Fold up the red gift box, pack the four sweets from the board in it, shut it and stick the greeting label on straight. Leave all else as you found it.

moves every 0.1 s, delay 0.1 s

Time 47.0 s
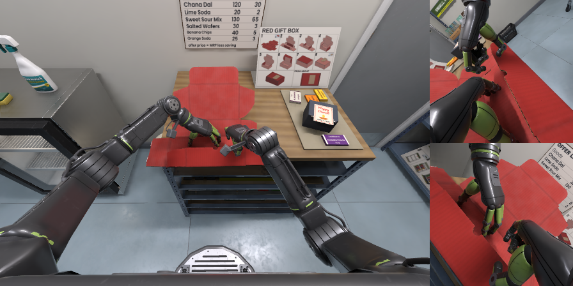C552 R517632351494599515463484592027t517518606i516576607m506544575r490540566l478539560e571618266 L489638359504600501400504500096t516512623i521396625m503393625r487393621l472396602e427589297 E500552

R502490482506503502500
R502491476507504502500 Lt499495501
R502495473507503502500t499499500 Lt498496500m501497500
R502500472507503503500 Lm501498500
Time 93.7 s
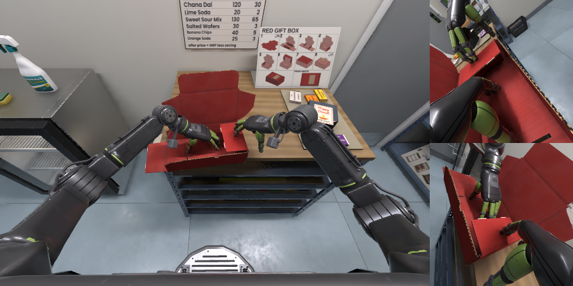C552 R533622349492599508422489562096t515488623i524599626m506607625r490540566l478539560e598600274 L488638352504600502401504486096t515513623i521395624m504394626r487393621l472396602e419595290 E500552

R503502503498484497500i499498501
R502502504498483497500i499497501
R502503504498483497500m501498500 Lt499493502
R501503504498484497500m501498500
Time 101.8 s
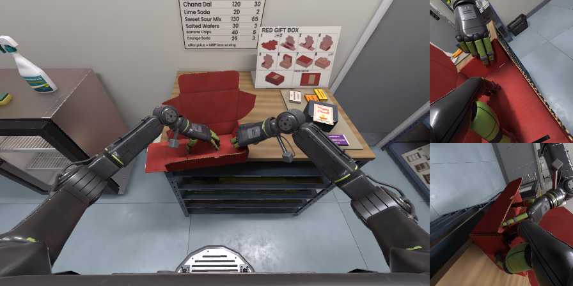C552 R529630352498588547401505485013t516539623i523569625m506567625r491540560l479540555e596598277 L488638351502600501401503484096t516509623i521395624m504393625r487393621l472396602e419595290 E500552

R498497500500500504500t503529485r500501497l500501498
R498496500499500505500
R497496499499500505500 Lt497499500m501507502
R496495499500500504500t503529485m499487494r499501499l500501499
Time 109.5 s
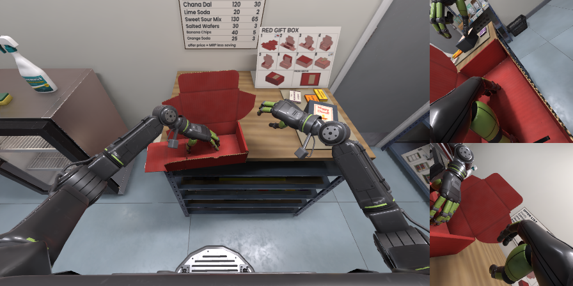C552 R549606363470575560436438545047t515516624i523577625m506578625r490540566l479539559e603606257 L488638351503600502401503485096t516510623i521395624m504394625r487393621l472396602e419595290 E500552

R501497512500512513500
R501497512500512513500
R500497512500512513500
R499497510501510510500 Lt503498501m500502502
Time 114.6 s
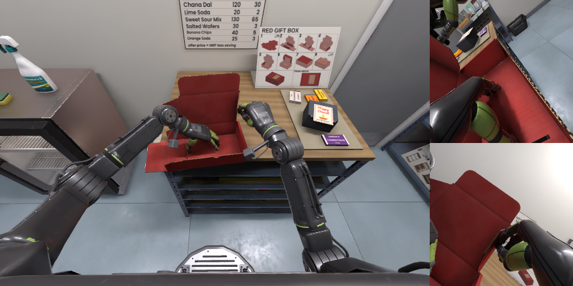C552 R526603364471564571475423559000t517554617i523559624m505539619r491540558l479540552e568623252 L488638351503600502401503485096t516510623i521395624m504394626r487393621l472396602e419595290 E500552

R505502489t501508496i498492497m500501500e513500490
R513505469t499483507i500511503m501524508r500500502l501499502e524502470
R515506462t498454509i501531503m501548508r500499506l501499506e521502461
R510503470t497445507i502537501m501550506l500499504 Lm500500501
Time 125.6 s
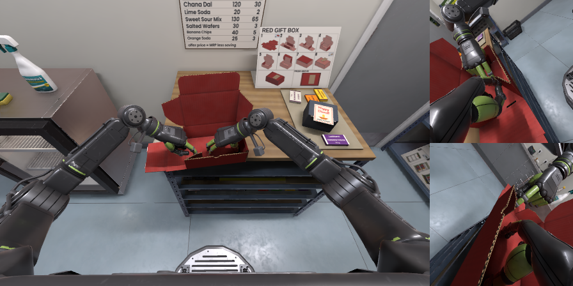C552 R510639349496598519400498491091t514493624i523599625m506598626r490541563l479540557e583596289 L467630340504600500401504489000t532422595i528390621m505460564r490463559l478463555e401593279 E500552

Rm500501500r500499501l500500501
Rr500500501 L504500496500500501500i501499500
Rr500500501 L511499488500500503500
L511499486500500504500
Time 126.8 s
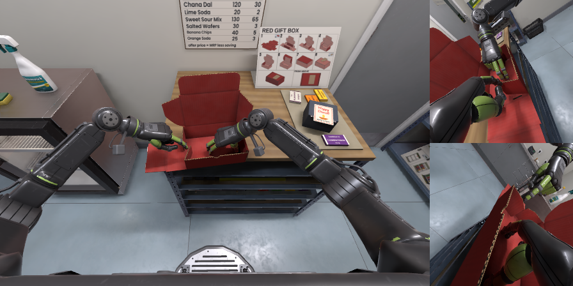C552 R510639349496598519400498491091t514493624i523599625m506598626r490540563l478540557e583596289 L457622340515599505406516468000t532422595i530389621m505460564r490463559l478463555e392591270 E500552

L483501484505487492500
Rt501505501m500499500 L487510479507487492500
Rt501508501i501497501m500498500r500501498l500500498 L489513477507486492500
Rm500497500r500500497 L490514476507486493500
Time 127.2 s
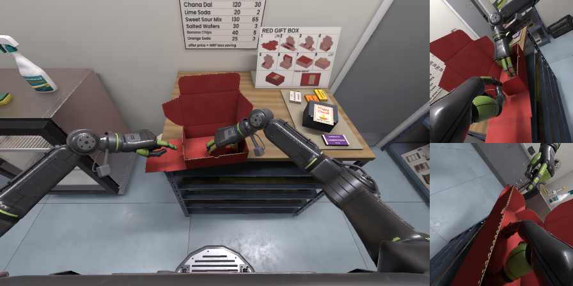C552 R510639349496598519400498491091t514492624i523599625m506599626r490540564l479540558e583596289 L449623332525595518418531452000t532422595i529390622m505460564r490463559l478463555e382589252 E500552

Rr500500497l500500498 L491514477507486493500
Rt501506502i501498501m501500500r500501498l500501498 L491515477507486493500
Rt501505502m500501500l500500499 L490515476508487493500
Rt501504501m500502500 L491514476508487492500
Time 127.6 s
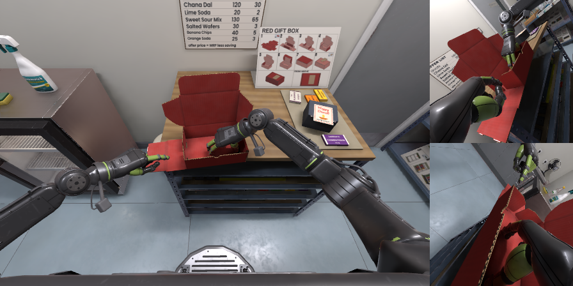C552 R510639349496598520400498491090t514493624i523599626m507597626r490541561l479540555e583596289 L445629322530589534433545441000t532422595i529390622m505460564r490463559l478463555e375583233 E500552

Rt501505501m500501500r500500501l500499501 L492515477507486492500
Rt501509501i501496500m500498500 L492516478506486493500
Rt501511502m500497500r500500498l500501498 L491516478506486494500e558546430
Rt501510502m500498500l501501498 L490516477506486494500e573543435
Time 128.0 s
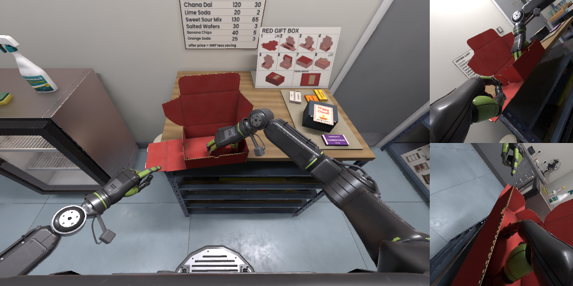C552 R510639349496598519400498491090t514493624i523599625m506597626r490541561l478539556e583596289 L441635313531580550453559435000t532422595i529390622m505460564r490463559l478463555e383589211 E500552

Rt502508502i501497501m500501500l501501498 L491516477507487493500e584536445
R503514500t502506501 L494513482506489495500e574524463
Rt502505501i501498501m500502500r500500501l500500501 L498506493503494498500
Rt502504501m500502500r500500502 L500502501
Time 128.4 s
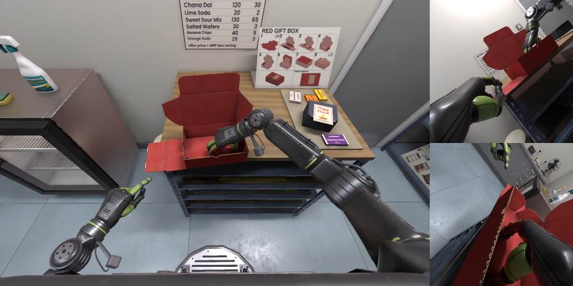C552 R510639350496598520400498491090t513493624i522600625m506597626r490541559l479541553e582596290 L437640304528572563471569434000t532422595i529390622m505460564r490463559l478463555e415605187 E500552

Rt502503501r500500503l500499502
Ri501498501l500499502
Rt501503501m500501500r500499502l500499502
Ri501499500
Rt501506501i501498500m500499500 L501501502
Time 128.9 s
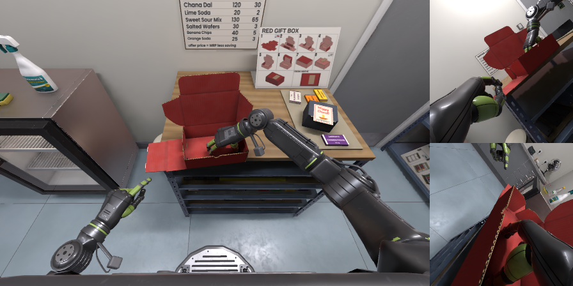C552 R510639350496598520400498491091t514493624i522599626m506599626r491541563l478539557e583596289 L437640304528572564471569434000t532422595i529390622m505460564r490463559l478463555e418605187 E500552

Rt502508502i501496501m500497500r499500499l501501499
Ri501496501r499501498l501501498
Rt502507501i501497501m500499500r500500497
Rt502506501m500501500r500501498
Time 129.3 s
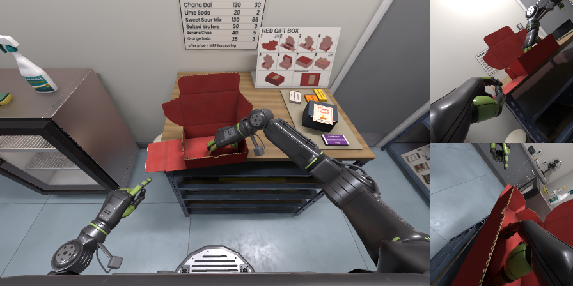C552 R510639350496598520400498491089t513493625i522600625m506596626r490541561l479540555e583596289 L437640304528572563471569434000t532422595i529390622m505460564r490463559l478463555e418605187 E500552

Rt502505501 L500502503
Rt502504501i501498500m500502500r500500501 L500517507502500499500
R502515500l500500501 L500533511504499498500
Rt502503501r500500502 L500539513505498497500e530524521
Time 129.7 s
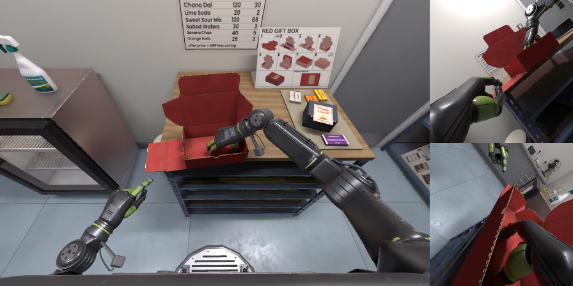C552 R510639350496598520400498491091t513493624i522600625m506598626r490541561l479540555e583596289 L437645306528570565472571436000t532422595i529390622m505460564r490463559l478463555e421608188 E500552

R503516500r500500502l500499502 L500538514505498498500e520519524
Ri501499501m500501500 L499527518503499499500e511515524
Rt501503501r500499502 L498514523501499499500e502512523
Rl500500501 L496506526e495509522
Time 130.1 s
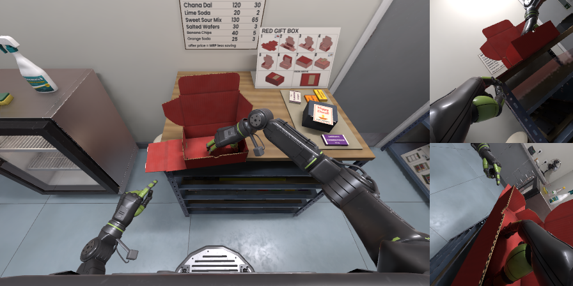C552 R510639350496598520400498491091t514493624i522599625m506599626r490541563l479539557e582596290 L436659313528565571476576440000t532422595i529390622m505460564r490463559l478463555e432617199 E500552

Rt501506501i501498500m500499500 L496501527e491507521
Rt502510502i501496501m500496500r500501498l500501499 L495491521499503501500e486503515
Rt502512502i501495501r500500497l501501498 L494481514498506501500
Rt502510502i501495501r500500497l501501498 L495473509497509501500
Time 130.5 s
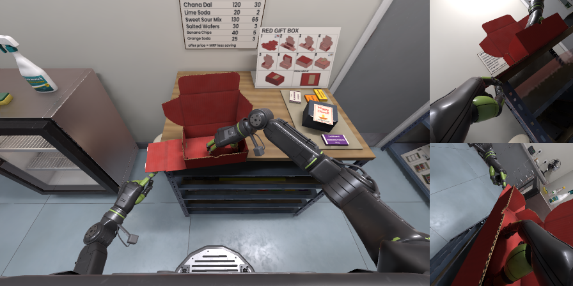C552 R510639350496598520400498491090t514493624i522600625m506596626r490541563l478540557e582596289 L434657322530565569474576440000t532422595i529390622m505460564r490463559l478463555e428620207 E500552

Rt502508502i501496501m500501500r500500497l501501498 L496470508496510502500
Rt502506501i501497501l500500498 L498469508495511503500
Rt501505501m500502500r500501499 L501468508494511503500i500499499
Rt501504501i501498500m500502500r500501501l500499500 L504468509494510504500e450472516
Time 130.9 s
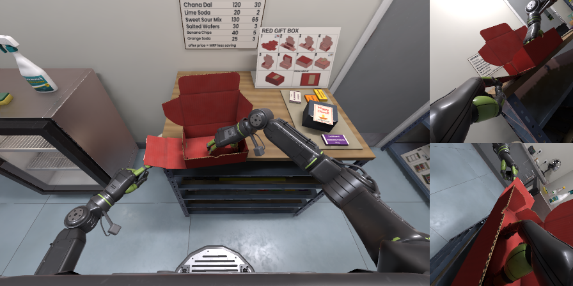C552 R510639350496598520400498491090t514493624i522600626m506596626r490541560l479541554e583596289 L433643325538571559461570441000t532422595i529391622m505460564r490463559l478463555e410614210 E500552

Rl500499502 L507469510494509505500
Rt501504501i501499500r500500502 L509472511493511505500
Rr500499502 L511474513493513505500
Rl501500501 L511476514493514505500
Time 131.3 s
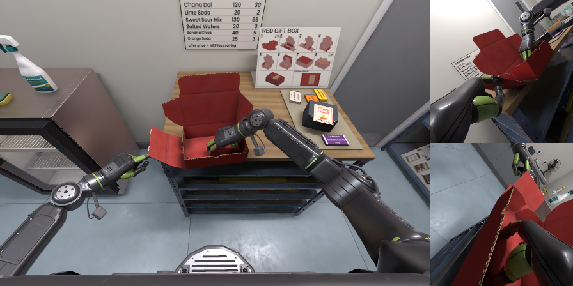C552 R510639350496598520400498491091t513492624i522599625m506598626r490541561l478539556e583596289 L437631328541579545446561442000t532422595i529391621m505460564r490463559l478463555e389601220 E500552

L511478514494514506500
L507486509496509504500
L502495504i500498499
L501500501500501500500
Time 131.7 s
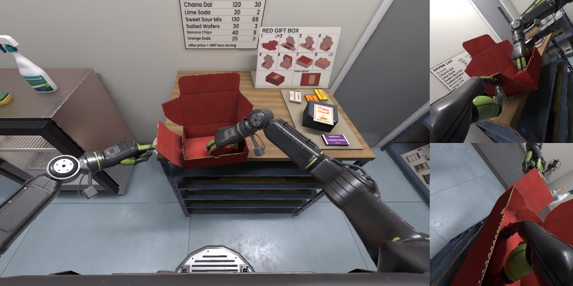C552 R510639349496598519400498491091t514492624i523599625m506598626r490540562l479539556e583596289 L440624331541585532433552447000t532422595i529391621m505460564r490463559l478463555e381592234 E500552

hold
hold
Li500500501
Lt500505506i500501501m500500503
Lt497527524i498502502m500502519r500499501
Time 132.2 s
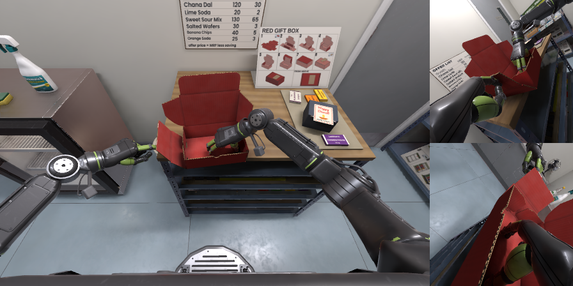C552 R510639350496598520400498491091t514493624i523600625m506598626r490540562l479539556e583596289 L440624331541585533433553448000t532422595i528391622m505460564r490463559l478463555e381593234 E500552

Lt491555531i497502502m500477550r500499503l501500501
L501500502t487577521i496505502m501446555l501499503
Lt486560507i497501501m501436537r500498505
Lt490537497i499499500m501455510
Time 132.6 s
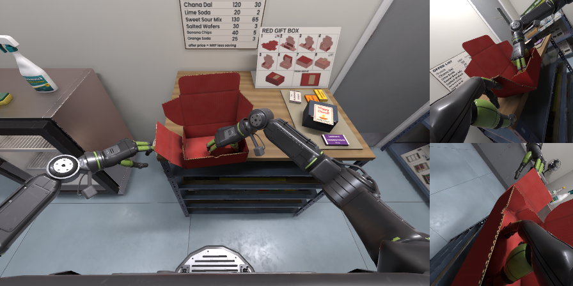C552 R510639350496598520400498491091t514493624i523600625m506598626r490540562l479539556e583596289 L440624331541585533433553448061t522487628i524397625m505426623r490462562l479462557e381593234 E500552

Lt495516496i500497499m501480499r500499503l500500501
Li500497499l500500501
Lm500498500
Rt501504501r500500501l500500501 L502499502t500496501i500503500m500505500l501499501
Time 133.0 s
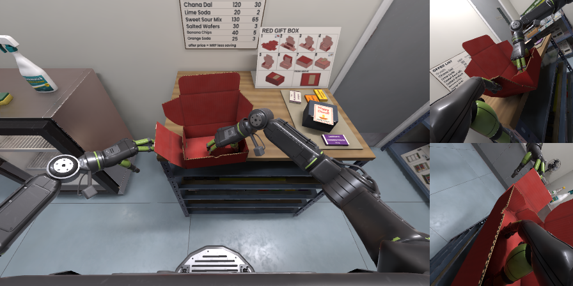C552 R510639350496598520400498491091t514493624i523600625m506598626r490540562l479539556e583596289 L440624331541585533433553448096t515512623i523396625m506395625r490460565l478462558e381593234 E500552

L508497503500501500500t500489501i500512501m500512500
L516494504500503500500t500487501m500512500e499498511
L520492505499504500500t500488500i500507499m500512500
L520492505499505500500t500489500i500508499m500512500
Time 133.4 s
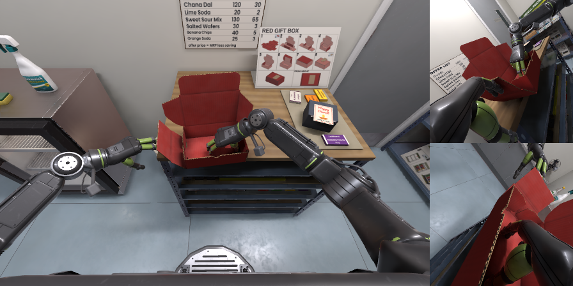C552 R510639350496598520400498491091t514492624i523599625m506598626r490541563l479539557e583596289 L445622332542585531432553449078t515500625i523407626m506407625r490460566l479461559e381592237 E500552

L520492505500505500500t500488500i501510500m500512500
L521492505500505500500t500494500i501511500m500505500
L525492506500506500500t500496500i501504500m500505500
L530492508500508500500t500497500i500503500
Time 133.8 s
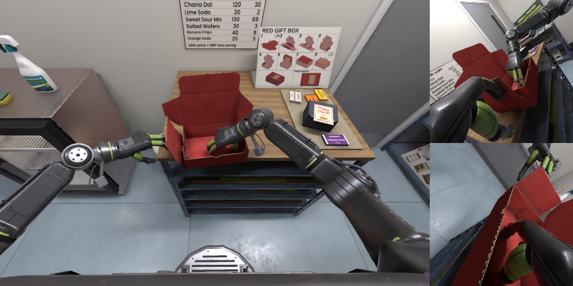C552 R510639349496598520400498491091t514492624i523599625m506598626r490541563l479539557e583596289 L453618333545585528428552455054t515489624i524420626m506419625r490460566l479461559e382593243 E500552

L533495509500510500500t500497500
L534498509500510500500i500502500
L530504508501507498500t500492499i500504499m500504499r500499498l500500499
L526511506502504495500t500499500i501496500m501500500r500500501l500500501
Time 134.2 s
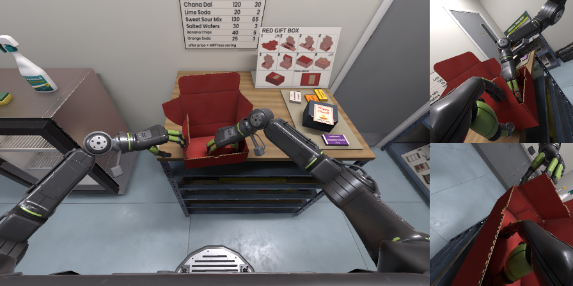C552 R510639349496598519400498491091t514492624i523599625m506598626r490541563l479539557e583596289 L467616336548585522423553465046t515485624i523428625m506422625r490460566l479461559e389598254 E500552

L522513505500504498500i501491501m500499500r500500501l500500501
L518513506498504504500i501489501
L512509506496504510500i501493501
L508506505495504514500i500497501
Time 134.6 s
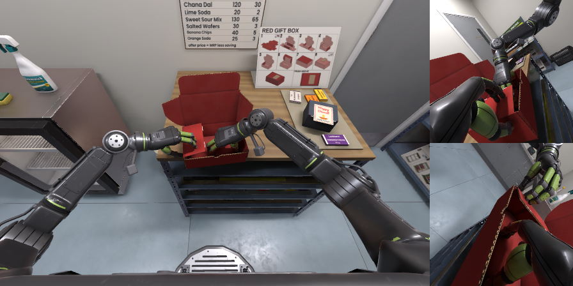C552 R510639350496598520400498491091t514492624i523599625m506598626r490541563l479539557e583596289 L475621338549585518420552470048t515485624i524420625m506422625r490460566l479461560e396602260 E500552

L506505506495504516500t500499500i500502500
L506505506495505516500t500498500i500500499
L505505506495505516500t500493499i500502499m500502500r500500499l500500499
L504505506495505515500t500490499i500502500m500503500r500500497l500500497
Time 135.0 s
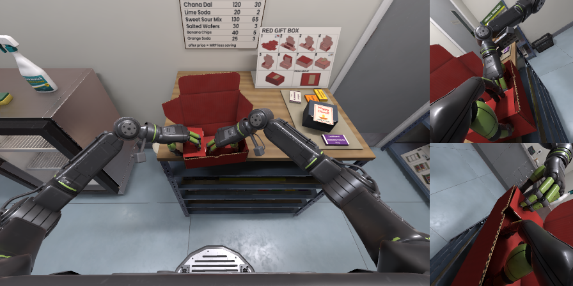C552 R510639350496598520400498491091t514492624i523600625m506598626r490541563l479539557e583596289 L477623340528596508408529473051t515486625i524419625m506422625r490460566l479461560e398597271 E500552

L503504504497503510500m500503500l501500497
L502502503499501504500r500500497
Lr500500497l501499498
Lt499493499m500501500l500500498
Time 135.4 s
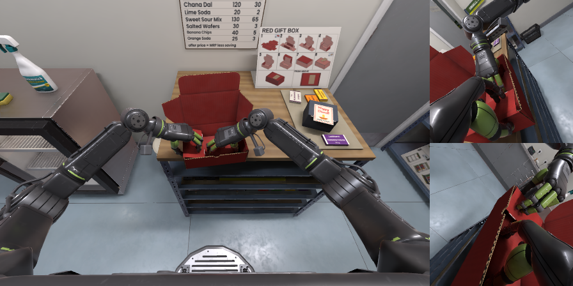C552 R510639350496598520400498491091t514492624i522600625m506598626r490541563l479539557e583596289 L477624340516599504404517475047t516484624i524422625m506424625r490460563l479461557e401594278 E500552

Lr500499498l500499498
L500501503500502501500t499493499m500502500
L498501504499504502500r500499500l500500501
L498502505499504504500t499492500i500502500m500504500r500500501
L498503505499504506500
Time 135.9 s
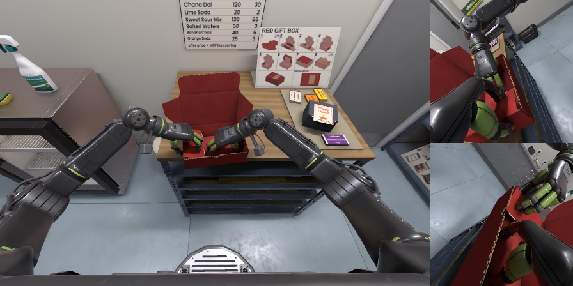C552 R510639350496598520400498491091t513492624i522600625m506598626r490541563l479539557e583596289 L476624341514599503404515478045t516483624i524422625m507423625r490459561l479460555e401594279 E500552

L499503504498503509500t499493500r500500501
L501504504498503512500t499494499
L502504504498502513500l501500501
L503504503499502514500
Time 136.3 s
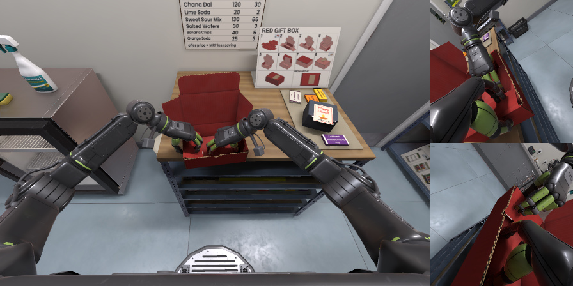C552 R510639349496598520400498491091t514493624i522600625m506598626r490541563l479539557e583596289 L475626342501600500401501483039t516478624i524424625m507424625r490459562l478460556e404591284 E500552

L501505503503502512500t499494499i500503500m499504500
L500505503507502509500
L497505502512501504500t499494499
L495505501515502500500t499492499i499503500m500505500
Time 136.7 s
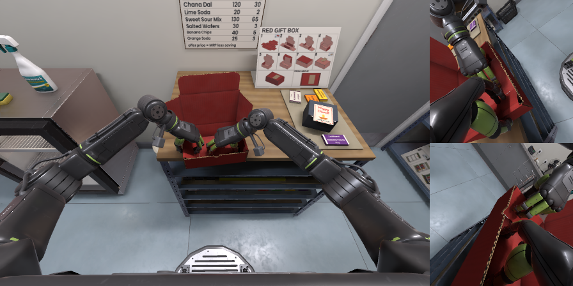C552 R510639349496598520400498491091t514493624i522600625m506598626r490541563l479539557e582596289 L475627343484599505402485486036t516477624i524426625m506427625r490459562l479460557e407588288 E500552

L494506500517502499500t500492499i499503499m500505499l500500499
L494506500518502498500i499504499m500506499r500500499
L494506500518503497500t500495499i500505499m500506498
L493505501517502497500i500503500m500504499r500499498l500499498
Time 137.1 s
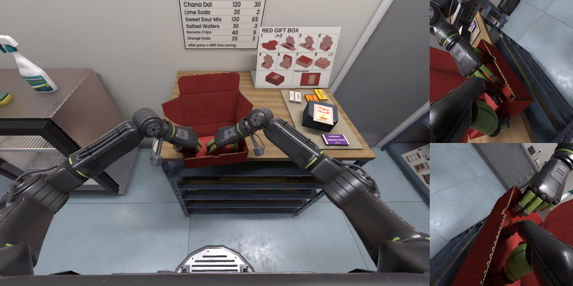C552 R510639349496598520400498491091t514493624i523600625m506598626r490541563l479539557e582596289 L473629343485594530402489485027t516471623i523428625m506430625r490459562l479460556e401591281 E500552

L495503501511501498500i500503500m500504499r500499498
Lm500502500r500500497l500499498
Lt499509502i500500501m500496502r500501503l500501503
R500500501500500500500 L500500501l500501503
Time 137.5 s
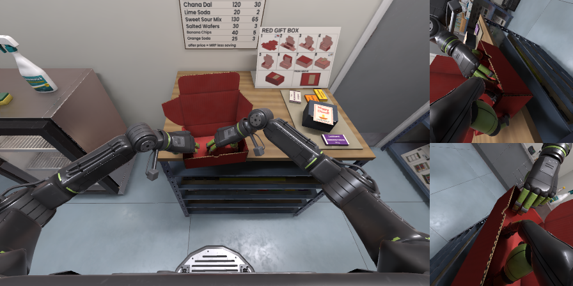C552 R510639349496598520400498491091t514493624i522600625m506598626r490541563l479539557e582596289 L472630344488588545401494486022t516468623i523429625m506433624r490459559l479459554e396593274 E500552

Lm500495501
Lm500499500r500500502l500500502
Lr500500502
R501501498 Li501503500l500500502
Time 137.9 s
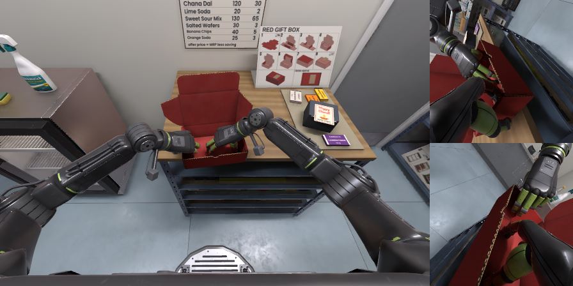C552 R510639349496598519400498491089t515494625i523599625m506598626r490541563l479539557e583596288 L472630343488589545401494485034t515477625i523427626m506428626r490460563l478460557e396593273 E500552

Li501503499r500500502
R502506498 L500500499l501501501
R504514498499499500500 L500500499501501500500i500504499
R505517497
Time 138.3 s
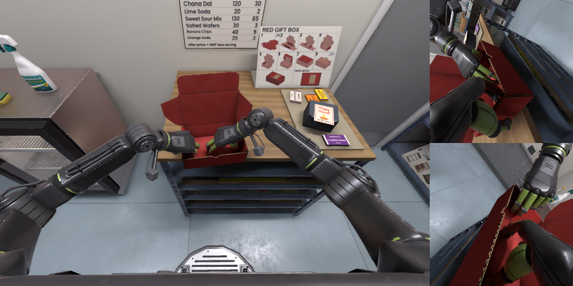C552 R509639349496598520400498491089t514494625i523599625m506598626r490541563l479539557e583596288 L472630343488589545401495485034t515477625i524427626m506428626r491460566l478461559e396593273 E500552

R506518498 Li499504499
hold
Li499504499
Lt500498500i500503500m500502500
Lt500494500i500501500m500506500
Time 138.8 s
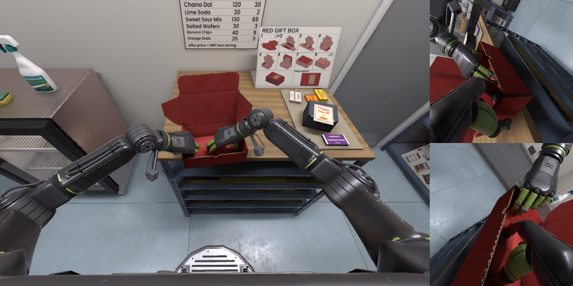C552 R510639350496598520400498491089t513494625i521599625m506598626r490541563l479539557e583596289 L472630344489588546401495486034t515477625i524428625m506428626r491460566l479461559e396593274 E500552

Li500499500
Lt500495500i500500499m500506500
Lt500495500i500501500m500501499
Lt500495500i500499500
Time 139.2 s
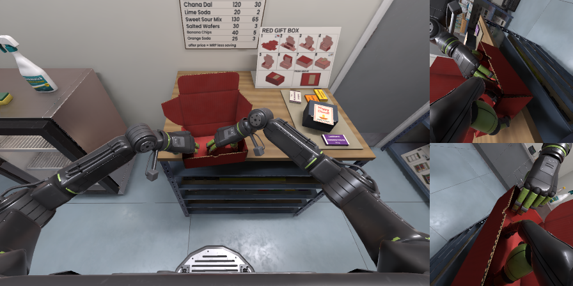C552 R510639350496598520400498491089t513494625i521600625m506598626r490541563l479539557e583596289 L472630344489588546401495486026t515471625i524427625m506432626r491460566l479461559e396593274 E500552

Lt500495500
L500500501t501493498i500504499m500506498
Lt502481493i499512498m499513496r499500498l500499498
Lt503471486i498517496m499519492r500500497l500500497
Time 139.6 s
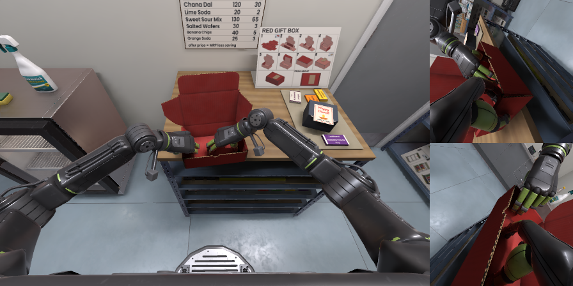C552 R510639350496598520400498491089t513494625i521600625m506598626r490541563l479539557e583596289 L472630344489588546401495486023t515467625i524427625m507431626r491460566l479461559e396593274 E500552

Lt504469485i498515496m499517493r500500497l501500497
Lt504469485m499517493r500500497l501500497
L501499501t503473488i499511497m499516494r500500497
Lt503471486i499512497m499516493r500500497l500500498
